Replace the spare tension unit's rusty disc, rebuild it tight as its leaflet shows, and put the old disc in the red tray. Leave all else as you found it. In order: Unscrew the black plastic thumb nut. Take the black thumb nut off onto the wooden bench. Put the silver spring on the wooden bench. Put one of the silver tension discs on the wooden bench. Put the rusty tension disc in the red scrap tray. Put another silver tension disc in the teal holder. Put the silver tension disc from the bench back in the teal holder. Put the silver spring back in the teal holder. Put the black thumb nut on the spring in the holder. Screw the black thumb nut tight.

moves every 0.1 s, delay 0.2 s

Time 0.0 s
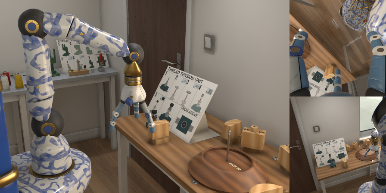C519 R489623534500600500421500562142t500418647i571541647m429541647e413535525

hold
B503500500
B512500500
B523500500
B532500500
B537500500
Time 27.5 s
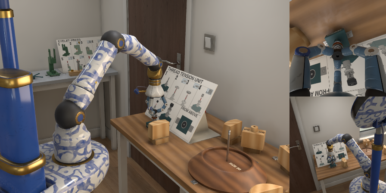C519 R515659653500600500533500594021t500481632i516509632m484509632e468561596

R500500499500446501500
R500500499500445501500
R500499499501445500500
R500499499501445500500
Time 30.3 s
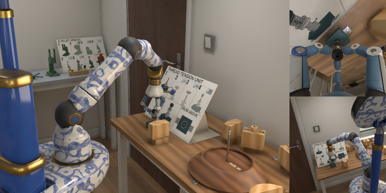C519 R515658652500600500417500444032t500476632i520512633m479512633e483565585

R500499500500556500500
R500500500500555500500
R500500499499555500500
R500500500499555501500
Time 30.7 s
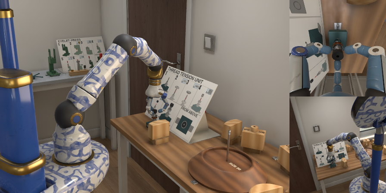C519 R515658653500600500401500514034t500475633i522513633m478512633e479563587

R500500501500555500500
R500500500500555500500
R499499500500555500500
R500499500500555500500
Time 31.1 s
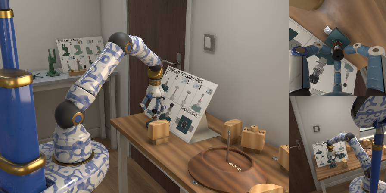C519 R515659653500600500443500582034t500475633i522513633m478512633e475562591

R500500499499555500500
R500500499499555500500
R500500500500555500500
R500500500500555500500
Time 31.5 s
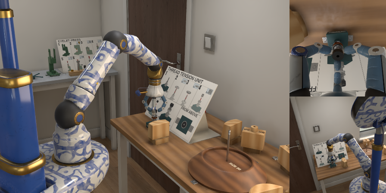C519 R515658652500600500522500598034t500475633i522513633m478512633e470561594

R500500500500555500500
R500500500500556500500
R500500500500556500500
R501500499500555500500
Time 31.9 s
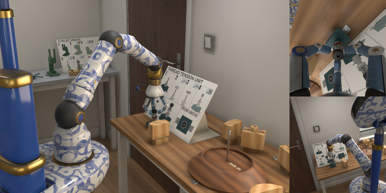C519 R515658653500600500587500550034t500475633i522513633m478512633e465561598

R500499500500555500500
R500499500500554500500
R500500500500555500500
R500500499500556500500
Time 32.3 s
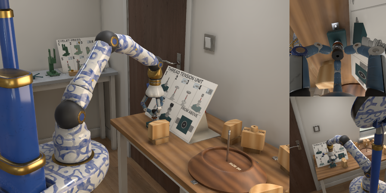C519 R515658653500600500595500469034t500475633i522513633m478512633e461562602

R499500500499555500500
R500500500499555500500
R500500500500555499500
R500500500500555499500
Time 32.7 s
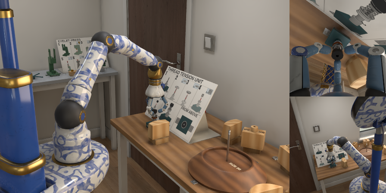C519 R514658652499600500542500409034t500475633i522513633m478512633e456564605

R500499500500555500500
R500499500500554500500
R500500500500548500500
R500500500500539500500e490508510
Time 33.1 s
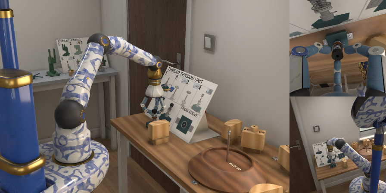C519 R514658653500600500462500408034t500475633i522513633m478512633e452566609

R500500500500524500500
hold
hold
hold
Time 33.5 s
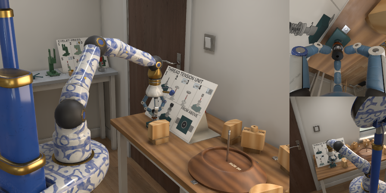C519 R514658653500600500418500443034t500475633i522513633m478512633e448569613

R500500500500499500500t500504500i497498500m503499500
R501500500500498500500t500506500i495497500m505498500
Rm505498500
R500500500500498500500t500504500i495497500m505497500
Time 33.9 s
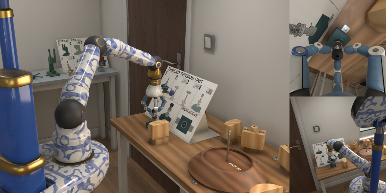C519 R514659653500600500417500444033t500475633i521512633m478512633e448569613

R500499500500498500500t500503500i495497500m502499500
R500499500500495500500t500499499i499500499m501499499
R500500500500483500500t500500498i497498497m504498497
R500500500500469500500t500503497i494496495m507496495e503498497
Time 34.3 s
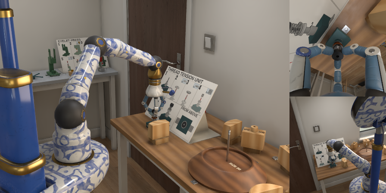C519 R514658653500600500419500441023t500481633i517510634m483510634e448569613

R500500499500457500500t500503498m506497496
R500499500500450500500t500503498m506497496
R500499500500447500500t500504498i494496496m507497496
R500499500500446500500
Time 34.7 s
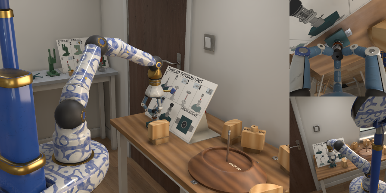C519 R514659653500600500450500413022t500481632i516509632m483509632e450568611

R500499500500447500500
R500499500500447500500i493496496
R500499499500447500500
R500499499500447500500
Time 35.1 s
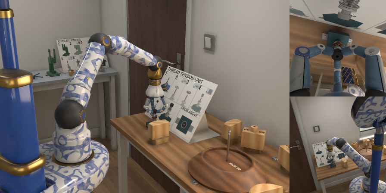C519 R514659653500600500528500404021t500481632i516509632m484509632e454565607

R500499499500446500500
R500499499500446500500
R500499499500447501500
R500499499500447501500
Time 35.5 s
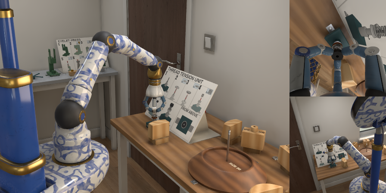C519 R515659653500600500588499453021t500481632i516509632m484509632e458563603

R500499499500446500500
R500499499500446500500
R500499499500447500500
R500499499500447500500
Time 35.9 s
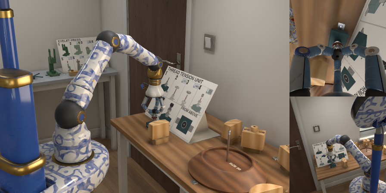C519 R515658653500600500592500540021t500481632i516509632m484509632e464561599

R500499499500447500500
R500499499500447501500i493495495m506497497
R500499499500446501500
R501499499500446500500
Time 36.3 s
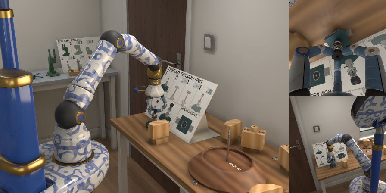C519 R515658653501600500545500589021t500481632i516509632m484509632e467561596

R501499499501447500500
R501500499501447500500
R501499499500447500500
R501499499500446500500
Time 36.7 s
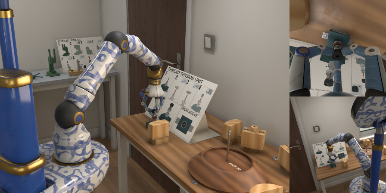C519 R515658653500600500467500594021t500481632i516509632m484509632e472561592

R501499500500447500500
R501499500500446500500
R500500500500446500500t500503499
R500500499501448500500m506496496e508502494
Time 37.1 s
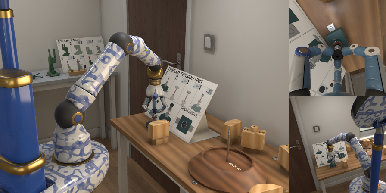C519 R515658652500600500409500542021t500481632i516509632m484509632e477562589

R501500499501453500500
R501500500500462500500
R501500500500478500500
hold
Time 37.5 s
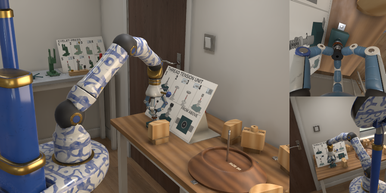C519 R515658652500600500405500467021t500481632i516508632m484509632e481563586

R500500500
hold
hold
R500498500
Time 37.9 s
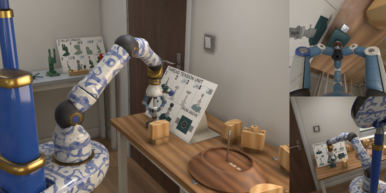C519 R515658652500600500414500450021t500481632i516508632m484509632e482564586

R500497500
R500496500
R500496500
R500497500
hold
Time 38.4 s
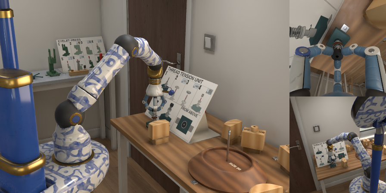C519 R515657652500600500413500450021t500481632i516508632m484509632e481563585

hold
R496492500500504500500
R491486499500511500500
R486489499500527500500
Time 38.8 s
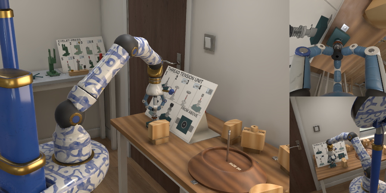C519 R515656652500600500413500450021t500481632i516508632m484509632e481563585

R483496500500543501500
R479500500499550501500
R477500500499552500500
R476500500499552500500
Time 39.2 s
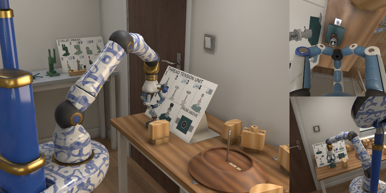C519 R510653652500600501401500486021t500481632i516508632m484509632e476559585

R476501499500553501500t500504497i494496497
R477502499500553500500
R479503500499552500500
R481505500499552501500
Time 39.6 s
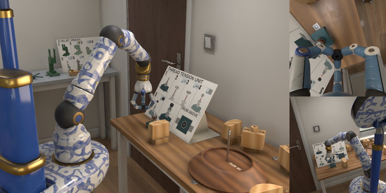C519 R499653653500600500420500560021t500481632i516508632m484509632e467554587

R484509500500549500500
R485521499500532500500
R487534499500514500500
R493541499
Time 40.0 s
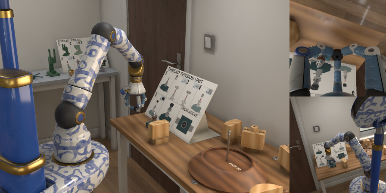C519 R491655653500600500484500599021t500481632i516508632m484509632e459552590

R497541500
R499534499
R500524499
R500514500
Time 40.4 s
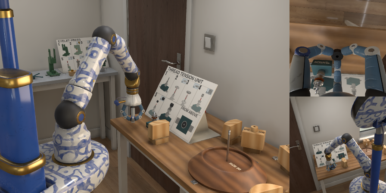C519 R487672653500600500496500600021t500481632i516508632m484509632e460557597

R500509500
R500504500
hold
hold
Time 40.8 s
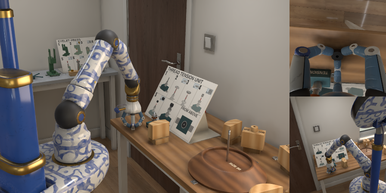C519 R487680653500600500496500600021t500481632i516508632m484509632e462561600

Rt500502499i497498498m503498498
R500500500500499500500t500501500i499500500m501500500
R500500500500498500500t500499500i501500500m499501500
Rt500498500i501501500m499501500
R500500500500499500500t500497500i502501500m498501500
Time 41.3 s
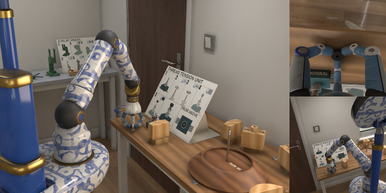C519 R487680653500600500495500600022t500480632i517508632m484509632e462561600

R500497500500498500500t500497500i502501500m498501500
R500486500500499500500t500496500i504503500m496503500
R500474500
R500464500500502500500
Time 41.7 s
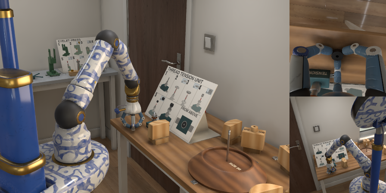C519 R487680653500600500493500600027t500477632i519510633m482510633e462561600

R501458500t500500501
R506457501500502501500
R514460501500503501500i500501500
R527472501499506500500
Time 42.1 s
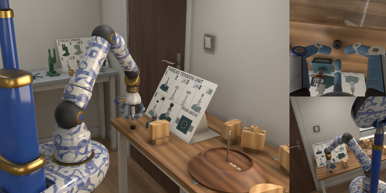C519 R487665653501600500495500600034t500474632i522512633m478513633e459554594

R537485501499508500500
R543494501500509500500
R544499500500508500500
R536507500500506500500
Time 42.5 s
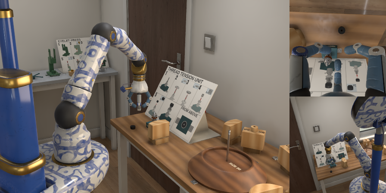C519 R498652653500600500503500600034t500475633i522513633m478513633e461553591

R527515501500505500500
R514519500
R505520500
R500516499
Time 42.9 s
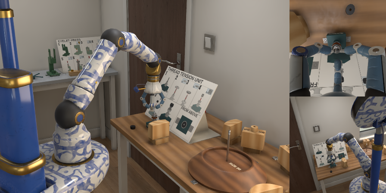C519 R513655653499600500513500599034t500475633i522513633m478513633e469560594

R500511500
R500505500
R500502500
hold
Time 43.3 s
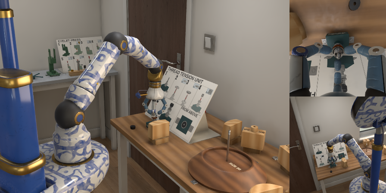C519 R515662652499600500513500599034t500475633i522513633m478513633e471563595

hold
Rt500503500i498498500m502499500
Rt500505500i496497500m504497500
Rt500505500i496497500
Rt500504500i496498500m504497500
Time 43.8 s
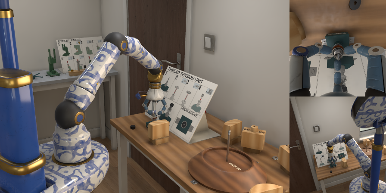C519 R515663652500600500513500599032t500477633i521512633m479512633e471563595

Rt500503500i495498500m504498500
Rt500503500i495498500m504498500
Rt500504500i496497500m505498500
Rt500504500i496497500m504498500
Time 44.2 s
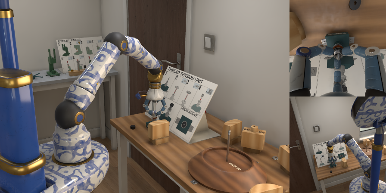C519 R515663652500600500513500599021t500482633i516509633m484509633e471563595

Rt500500499i499499499m501500499
Rt500501498i496498497m503498497
R500499500
R500491500
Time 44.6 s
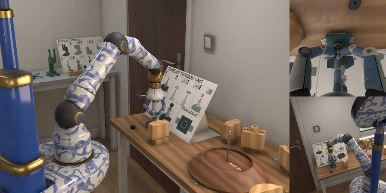C519 R515663652500600500513500599017t500483633i514508633m486508633e471563595

R500483500
R500479500t500502499
R498480502
R488484511
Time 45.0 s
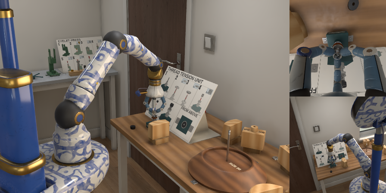C519 R515658652500600500513500599016t500483632i513508632m486508632e470561594

R477490521
R470500527
R468510528
R475524523
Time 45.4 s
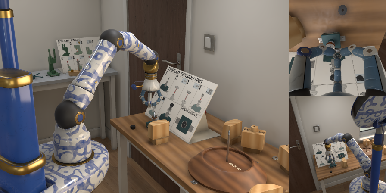C519 R506653660500600500513500599016t500483632i513508632m486508632e466561597

R483536515
R492542506
R498542501
R500534499
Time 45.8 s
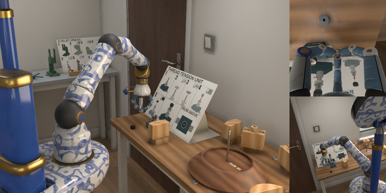C519 R499664668500600500513501599016t500483632i513508632m486508632e464565603

R500523500
R500515500
R500510499
hold
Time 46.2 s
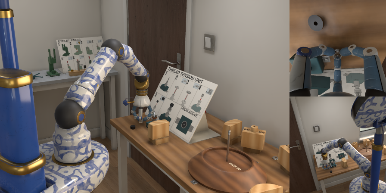C519 R499677668500600500513500599016t500483632i513508632m486508632e466571607

hold
hold
hold
Rt500501499i498499499m501499499
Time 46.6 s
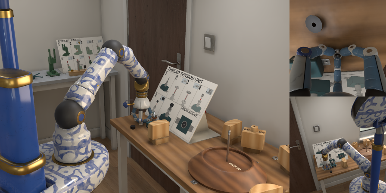C519 R499679667500600500513500599016t500483632i513508632m486508632e467572607

R500500500500499500500t500500499i499500500m501500500
Rt500499500i501501500m499501500
R500499500500498500500t500498500i502501500m499501500
Rt500497500i502501500m498501500
R500497500500499500500t500497500i503501500m497502500
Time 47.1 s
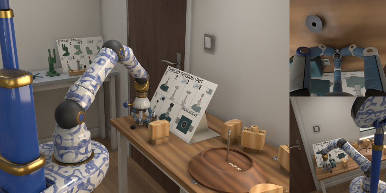C519 R499679667500600500512500599018t500482632i514508633m485508632e467572607

R500486500t500492500i508504500m493504500
R500472500i508505500m492505500
R500460500500501500500
R502454499500502500500t500498500
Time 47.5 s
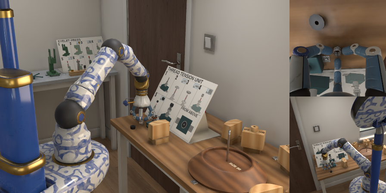C519 R499675668500600500510500599029t500476632i519511632m481511632e466571607

R509456493500502500500
R518463485500502500500
R527476477
R532490472
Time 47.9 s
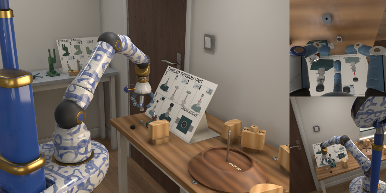C519 R501657665500600501513499599039t500473632i523514633m476514632e464563601

R528505474
R521515481
R511521490
R504522496
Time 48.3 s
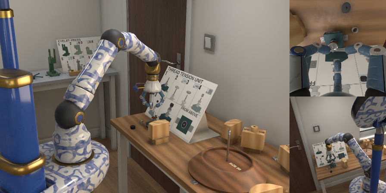C519 R513654654500600501514499599039t500473632i523514633m476514632e468560594

R500518499
R500513500
R500507500
hold
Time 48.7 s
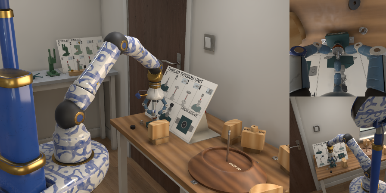C519 R515663653500600500514500599039t500473632i523514633m476514632e471563595

hold
hold
Rt500506500i496497500m504498500
hold
Rt500505500i496497500m504498500
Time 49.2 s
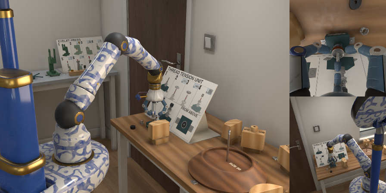C519 R515664653500600500514500599039t500473632i523514633m476514632e471563596

Rt500503500i495498500m504498500
Rt500502500i495498500m504498500
Rt500503500i495498500m504497500
Rt500503500i500500499m504497500
